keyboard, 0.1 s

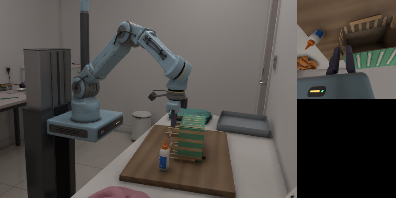R 105 294 949, -1 100 0, 23 0 97, 16. Base. Camera 451, 1 22 98, 100 -4 0

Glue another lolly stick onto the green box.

> d1 r4 w1 z9
